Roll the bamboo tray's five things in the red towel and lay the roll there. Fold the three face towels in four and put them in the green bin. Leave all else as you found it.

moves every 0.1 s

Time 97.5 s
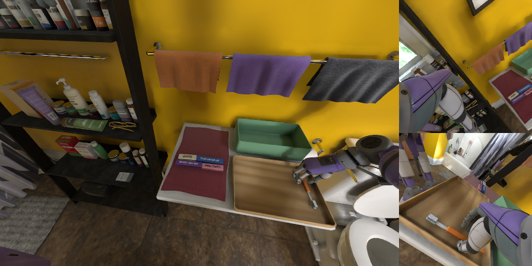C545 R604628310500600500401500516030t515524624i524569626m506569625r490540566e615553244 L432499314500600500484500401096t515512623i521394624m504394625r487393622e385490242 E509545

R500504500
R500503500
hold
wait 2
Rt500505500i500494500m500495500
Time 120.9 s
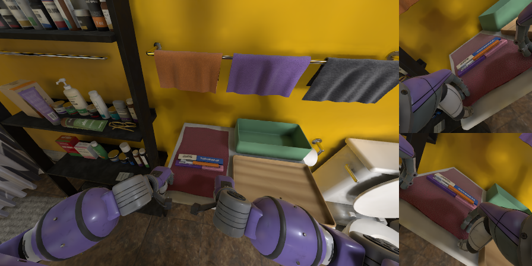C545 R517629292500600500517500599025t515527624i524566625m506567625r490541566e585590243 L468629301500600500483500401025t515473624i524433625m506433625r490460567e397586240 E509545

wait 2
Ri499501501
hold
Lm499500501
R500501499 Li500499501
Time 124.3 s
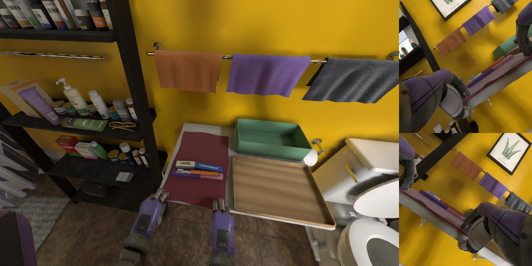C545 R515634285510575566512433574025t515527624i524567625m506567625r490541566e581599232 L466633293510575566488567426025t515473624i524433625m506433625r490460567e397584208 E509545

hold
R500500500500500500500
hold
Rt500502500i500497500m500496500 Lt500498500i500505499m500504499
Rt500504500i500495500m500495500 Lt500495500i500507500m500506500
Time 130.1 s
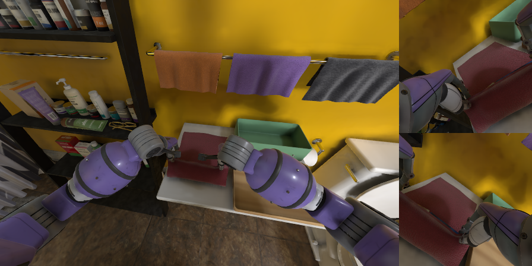C545 R522616317499600493517507598000t514535626i523549625m506551625r490543556e582582257 L472616325499600493483493402000t515459624i523444624m506447625r490457556e409587262 E509545

R500500501 L500501501499500500500
R500501502498500500500 L500501502498500500500
R501502503497500501500 L500502504497500500500
R501503505495500501500 L500503505496500501500
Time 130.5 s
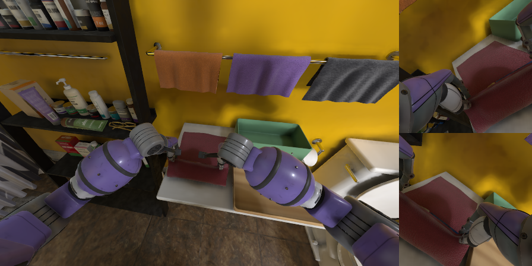C545 R522617318498599490517510598000t514535626i523549625m506551625r490543556e581581258 L472617326499599490483490402000t515459624i523444624m506447625r490457556e410587263 E509545

R501504506494500501500 L501504506494500501500
R501504507493500501500 L501504508493500501500
R502505508492500501500 L501505508492500501500m500507497
R502505508492500501500 L501505508492500502500
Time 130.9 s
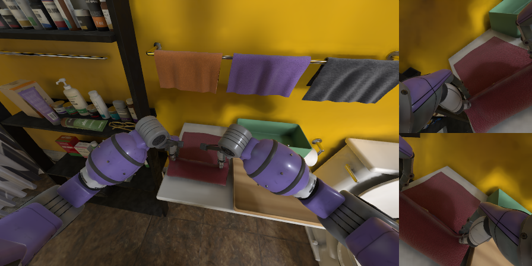C545 R521619324497598479516521596000t514535626i523549625m506551625r490543556e579581265 L472619332497598479484479403000t515459624i523444624m506447625r490457556e413587271 E509545

R501505508493500501500 L501505508493500502500t501487495
R502505507493500501500e496494508 L501505507493500501500
R501505507493500501500 L501505507493500501500
R501505507494500501500 L501505507494500501500
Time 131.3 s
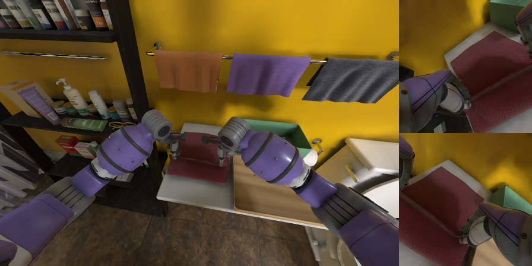C545 R523621323495595469516531594000t514535626i523549625m506551625r490543556e577578264 L474621331495595469484469406000t515460624i523444624m506447625r490457556e419585272 E509545

R501504506495500501500 L501505507495500501500
R501503505496500501500 L501503505495500501500
R501503504497500501500 L500502503
R501502503498500501500 L500501503498500500500
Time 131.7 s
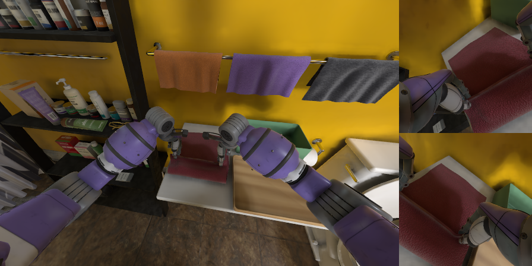C545 R522623329494593464515537592000t514535626i523549625m506551625r490543556e574578270 L473623337494593464485463408000t515460624i523444624m506447625r490457556e421585279 E509545

L500501501499500500500
hold
hold
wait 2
R501501500
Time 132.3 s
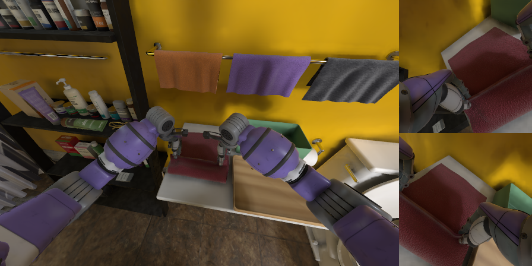C545 R523622325493593463516537591000t514535626i523549625m506551625r490543556e575577266 L474622333494593463484462409000t515460624i523444624m506447625r490457556e422584276 E509545

hold
R501500500
hold
hold
R500500500501500499500 L500500501502500500500t501488495
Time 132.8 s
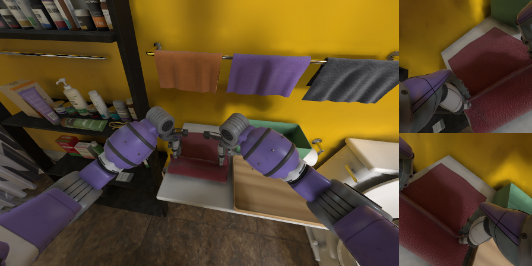C545 R523622325493593463516537592000t514535626i523549625m506551625r490543556e575577266 L474622333494593463484463409000t515460624i523444624m506447625r490457556e422584276 E509545

R500500501503500499500t502513496i500501500m500501499r500500502 L500500502503500500500t501495497i500498500m500500498r500501502
R501499502505499499500t501497498i501514501m500514500r500499505 L500500502505500499500t500510500i501489501m500488500r500501505
R501499502506499499500t500485499i501524500m500518500r500499505 L500499503506500499500t500520501i501483502m500484500r500502509
R500499502507500499500t500482499i500521499m500519500r500499506 L500498503507500499500t499522501i501485501m500481500r500502507
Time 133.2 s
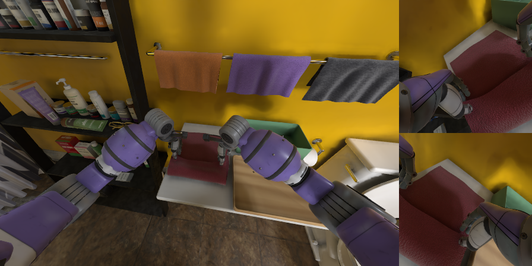C545 R523623330496595470515530594023t515528625i524566626m506565625r490542561e575579269 L473623338495595470485470406025t516473624i524431625m506434625r490459563e420586277 E509545

R500499502507500499500i500514499m500513501r500499505 L500499503507500499500t499513500m500488500r500501505
R500499502507500499500t500495500m500506501r500499504 L501500502507500498500
R500500503507500499500m500502500 L501499502507500499500t500501500
R500500503507500499500 L501499502507500499500
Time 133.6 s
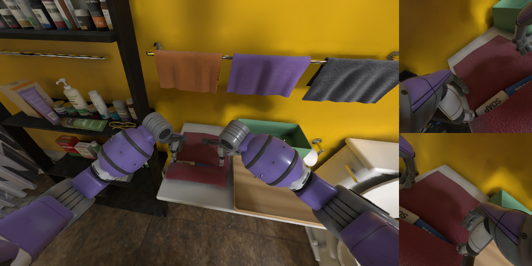C545 R524622328497598481516520597041t515519625i524575625m506574625r490540566e577579263 L474622336496598481483480403040t515481624i524425625m506425625r490460566e419586272 E509545

R500499502507500499500 L500500503507500499500
R500499502507500499500 L500499503507500499500
R500500502507500499500 L500499503507500499500
R501500502506500499500 L501500502506500499500
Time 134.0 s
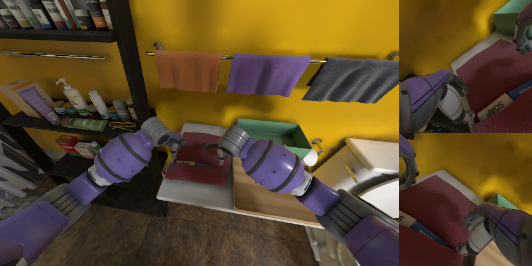C545 R523622333498599489516511598041t515519625i524575625m506574625r490540566e578581265 L473622341498599489484489402041t515481624i524425625m506425625r490460566e416588272 E509545

R501500502504500499500 L500500501504500499500
R500500501502500500500
hold
hold
R500500501501500500500 L501500501501500500500
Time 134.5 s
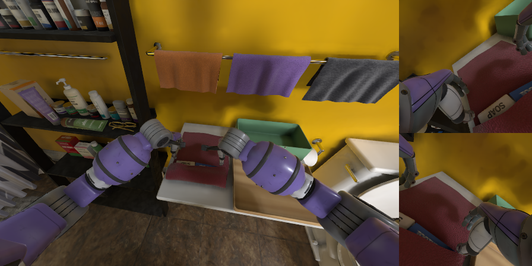C545 R523622333499600493516507598041t515519625i524575625m506574625r490540566e578581265 L473622342499600493484493402041t515481624i524425625m506425625r490460566e415588271 E509545

R501500502502500500500 L501500502502500500500
R501501504503500499500 L501501504504500499500
R501502506504500499500 L501502505505500499500
R500503506504500499500 L500503505504500499500
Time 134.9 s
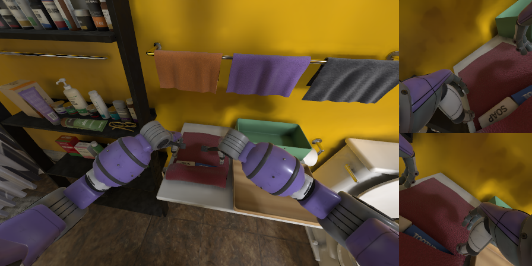C545 R524622331500600497517503599041t515519625i524575625m506574625r490540566e579581260 L475622340500600498483498401041t515481624i524425625m506425625r490460566e416588267 E509545

R501505505503500500500 L501505505
R500506504 L500507504501500500500
R501507503 L500508502
R500508501 L500508500
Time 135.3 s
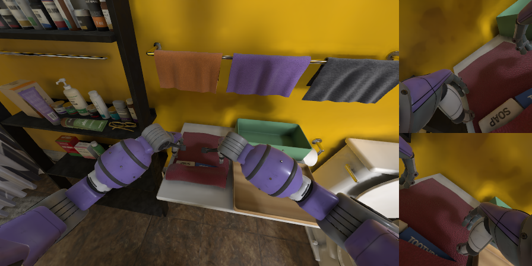C545 R523625337500600500516500599041t515519625i524575625m506574625r490540566e578582264 L474625345500600500484500401041t515481624i524425625m506425625r490460566e416589269 E509545

R500508499e501500500 L501507500
R500506499 L500506500
R501503500 L500504500
hold
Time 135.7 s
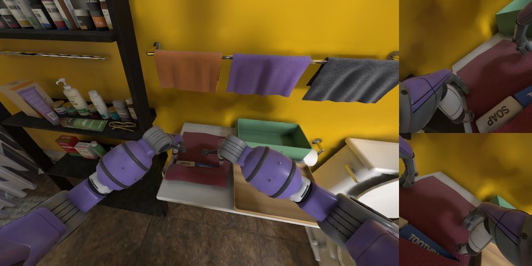C545 R524627337500600500516500599041t515519625i524575625m506574625r490540566e578582264 L474627345500600500484500401041t515481624i524425625m506425625r490460566e416590269 E509545

hold
hold
R500499501t500501500i500499500 L500498501t500497500i499501500
R500496503 L501496503t501493499i499503500m500502500r500500498
R501493507 L502493507t500498500i500501500m500500501r500501500
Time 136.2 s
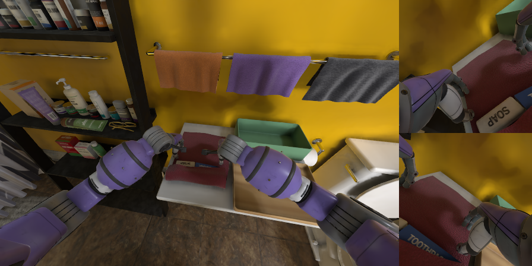C545 R524627337500600500516500599040t515520625i524574625m506574625r490540566e578582264 L474627345500600500484500401037t515478624i523427625m506426625r490460566e416590269 E509545

R502492511 L503492512t500502500m500500501r500500501
R504492517 L504492518r500500501
R505492523 L506492523e511492518
R506495528 L508495528
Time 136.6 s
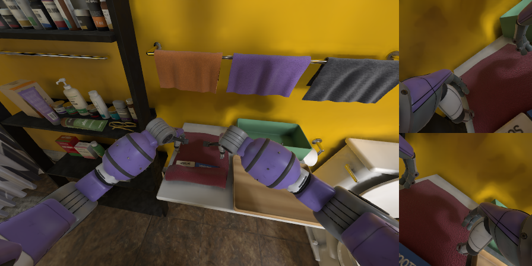C545 R526623340500600500517500599039t515520625i524574625m506574625r490540566e577579263 L477623349500600500483500401039t515480624i524427625m506426626r490460566e421587271 E509545

R507498532 L508498532
R508500532 L508500533
R508500532 L508500533
R507502530 L508502530
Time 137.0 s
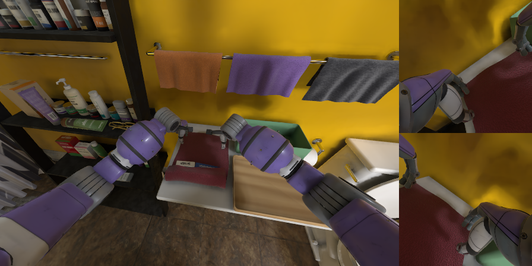C545 R528623358500600499516501599039t515520625i524574625m506574625r490540566e571576273 L479623366500600499484499401039t515480624i524427625m506426626r490460566e429584283 E509545

R507504525 L507504526
R505506519 L505507521
R504508514 L504508515
R503508509 L503508509
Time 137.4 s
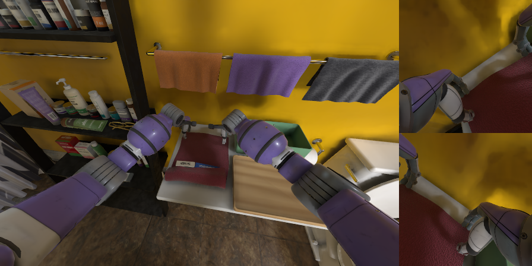C545 R531626366500600499516501599039t515520625i524574625m506574625r490540566e566573277 L482626375500600499484499401039t515480624i524427625m506426626r490460566e436581289 E509545

R501508505 L501508505
R501508502 L501507502
R500507501 L501506501
R500505500 L500505500
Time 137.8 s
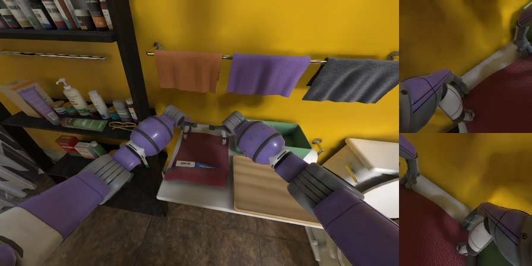C545 R531629368500600500516500599039t515520625i524574625m506574625r490540566e564574278 L482628377500600500484500401039t515480624i524427625m506426626r490460566e438581289 E509545

R500504500 L499504500
R500503500 L499503500
L500502500
Lm500501499
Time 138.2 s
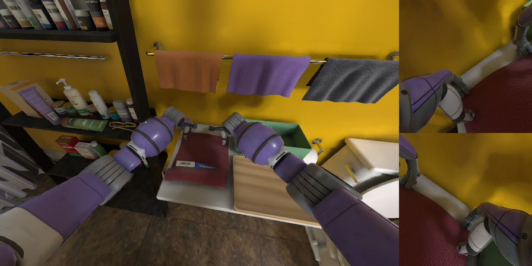C545 R532629364500600500517500599039t515520625i524574625m506574625r490540566e564573273 L484629373500600500483500401039t515480624i524427625m506426626r490460566e439581286 E509545

R500502500m500499501
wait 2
R500502499t500506500i500495500m500495500e502498501 L500501499t500496500i500504500m500504500
R500502498m500494500 L500501498
R500502497i500495500m500494500 L499501498i500505500
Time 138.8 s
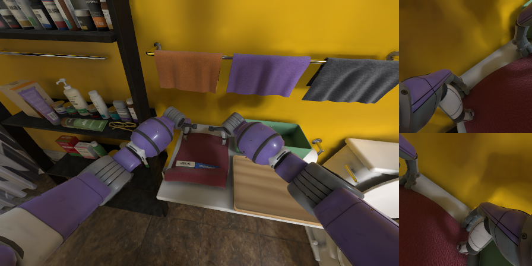C545 R532629364500600500517500599035t515522625i524571625m506571626r490540566e565573273 L484629373500600500483500401035t515479624i524428625m506428625r490460566e439581285 E509545

R499502496t500506500i500495500m500494500 L499501497t500497500i500505500m500504500
R500502496t500506500i500495500m500494500 L499501497t500497500i500505500
R500502496t500505500i500495500m500494500 L499501497t500497500i500505500m500504500
R500502496t501506500i500495500m500494500 L500501496t500497500i500505500m500504500
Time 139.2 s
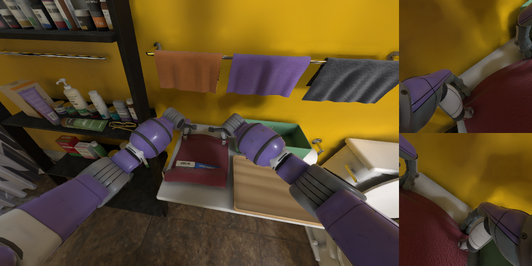C545 R532629362500600500517500599020t514529625i524564625m506563626r490540566e566573273 L483629371500600500483500401025t516474624i524435625m506433625r490460566e438582284 E509545

R500502496t501506500i500495500m500494500 L500501496i500505500m500504501
R500502496t501506500i500495500m500494500 L500501497t500497501i500505500m500504501
R500502496t500506500i500495500m500494500 L499501497i500506500m500504500
R500502496t500507500i500494500m500494500 L499501497t500496501i500506500m500506500
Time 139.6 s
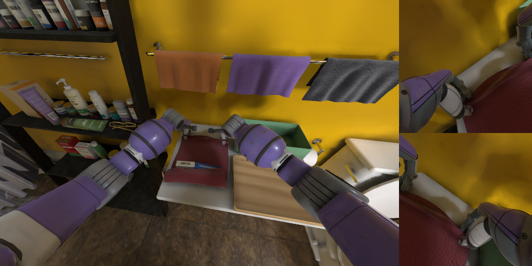C545 R532629361500600500517500599009t515534625i524559626m506557626r490540566e567574272 L483629370500600500483500401017t515471624i524440626m506438626r490460566e437583284 E509545

R500502496t500507499i500494500m500494499 L499501497t500495500i500506500m500505500
R500503496t500509499i499493499m500493499 L499502497t499494500i500506500m500505500
R500503497t500510499i499492499m500493499 L499502497t499493499i499507499m500506499
Rt500505499i499492499m500498499 Lt499493499i499508498m500506499
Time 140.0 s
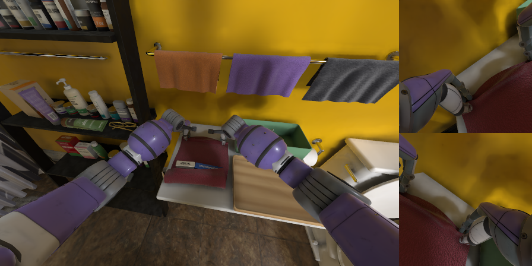C545 R531629360500600501517499599002t515537626i525554627m507553627r490540566e568575271 L483629369500600500483500401006t515466625i525446626m506443626r490460566e436583283 E509545

Rt500507498i499495499m499495498 Lt500493499i499508498m500506499
Rt501515495i498493497m499491496r500500499 Lt500497499i499505499m500506500
Rt502522493i497491497m498488495r500500497 Li499502499m500507499
R501503499t502526491i496489496m498487494 L500502500t500491498i498504499m499503498
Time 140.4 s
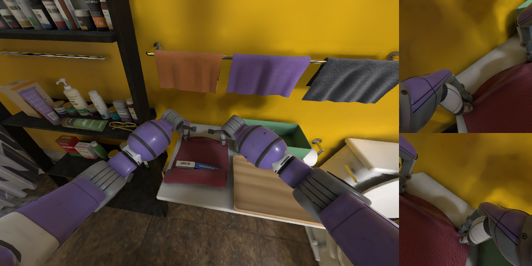C545 R531629360500600501517500599001t515536626i525552626m507552627r490540565e568575271 L483629369500600500483500401004t516467626i525449626m507447627r490460566e436583283 E509545

Rr500500497 Lt501483496i498507498m499505497r500500498
Rr500500497 Lt501477492i497509496m499507495r500500497
Lt502477492i497511496m499508496r500500497
Rr500500497 Lt502477492m499508496r500500497
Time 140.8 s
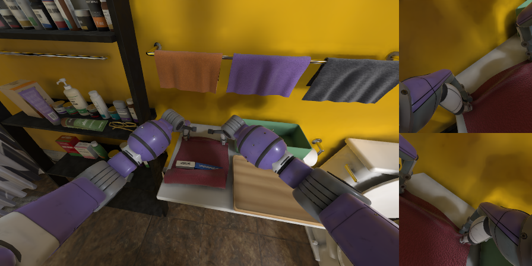C545 R531629360499600501516500599000t513537626i523552626m504551627r490540561e568575271 L483629369500600500483500401001t515466625i524450625m506449625r490460564e436583283 E509545

Lr500500497
R502501499r500501497 L499499500r500500497
R502497498500500499500 L499496499501500500500t502477492r500500497
R501493497502500499500r500501498 L499492498502500500500r500499497
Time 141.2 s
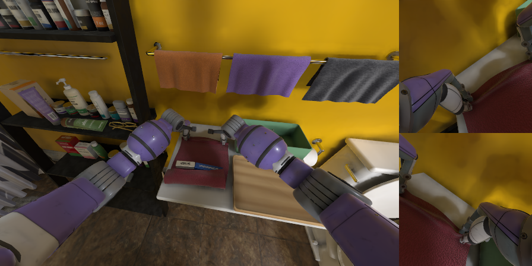C545 R531628359500600500516500599000t513537626i523552626m504551627r490541557e568575271 L483628368500600500483500401000t515465625i525450626m506449625r490460560e435583282 E509545

R501489496r500501499 L500488498503500500500r500499497
R500489497502500500500 L500489498
R500492499r499501499 L499493498501500500500r500499498
L499497499
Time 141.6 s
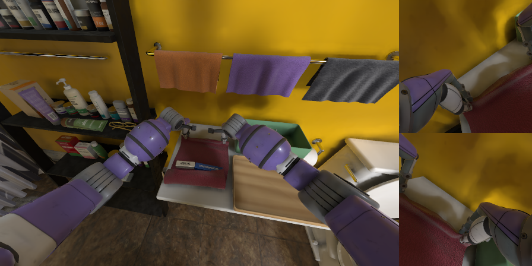C545 R531625358500600503516497599000t513537626i523552626m504551627r490542556e571575270 L483624367500600503483503401000t515465625i525450626m506449625r490459557e433584282 E509545

R500498500 Lr500499499
Lr500499500
hold
hold
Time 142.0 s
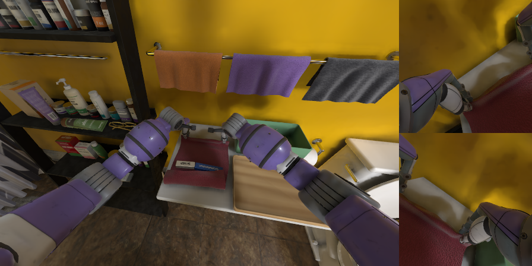C545 R531624358500600503517497599000t513537626i523552626m504551627r489543556e571575270 L483624367500600503483503401000t515465625i525450626m506449625r490457556e433584281 E509545

hold
hold
hold
R500498498501500500500 L500498499501500500500
R500495496502500499500 L499495496
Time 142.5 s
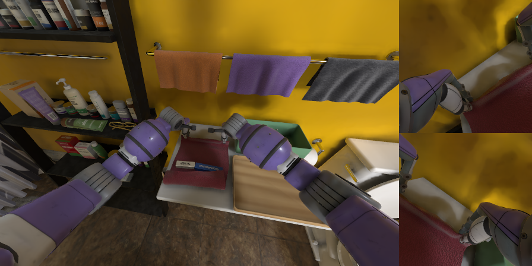C545 R530624362500600504516496599000t513537626i523552626m504551627r489543556e570575274 L481624371500600504484504401000t515465625i525450626m506449625r490457556e432584285 E509545

R499491493503500499500 L498490493503500499500
R498487490503500499500 L498486490504500499500e486501494
R498483486505500499500 L497483486505500499500
R498481482506500499500 L497481482506500499500
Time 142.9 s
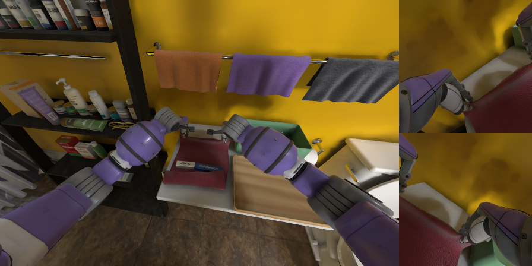C545 R529618357502599511516489598000t513537626i523552626m504551627r489543556e574576271 L480618366502599511484511402000t515465625i525450626m506449625r490457556e427585282 E509545

R497480479506500499500e516501490 L496480479506500499500
R496481477506500499500e515500491 L495481478506500499500
R495484475506500499500 L495483476506500499500
R495486473506500499500 L495485473506500499500
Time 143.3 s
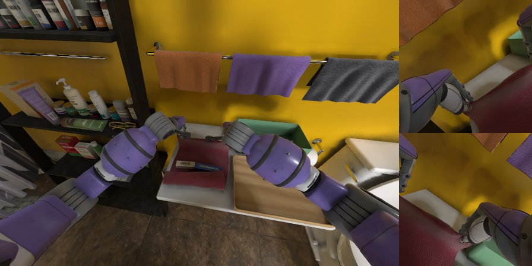C545 R527610347503598520516480597000t513537626i523552626m504551627r489543556e580577267 L479610356503598520484520403000t515465625i525450626m506449625r490457556e420587275 E509545

R495487473506500499500 L495487472507500499500
R494490471507500499500 L494490471507500499500
R494493470507500499500 L494494470506500499500
R494497469506500499500e507507487 L494497470506500499500
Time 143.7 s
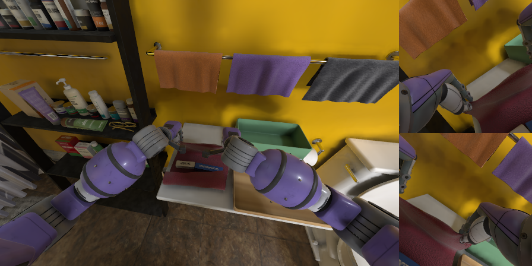C545 R526605331504595530516470594000t513537626i523552626m504551627r489543556e584580257 L478605341505595530484530406000t515465625i525450626m506449625r490457556e413589263 E509545

R494500469506500498500e506507487 L494500469507500499500
R494502470507500498500e504509485 L494503469507500499500
R495506470507500499500e503511483 L494506471507500500500
R495508471507500499500e502512483 L494508471507500500500
